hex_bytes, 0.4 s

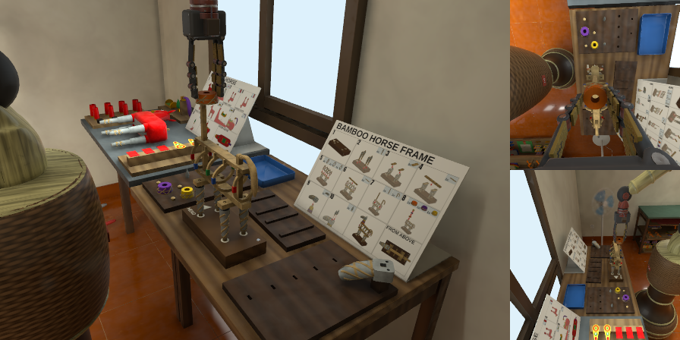R -116 204 919, 0 100 -1, 83 0 56, 50. Base. Camera 1320, 1 42 91, 100 -2 0

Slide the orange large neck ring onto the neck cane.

8FA7FD8B581181380EA17800800800
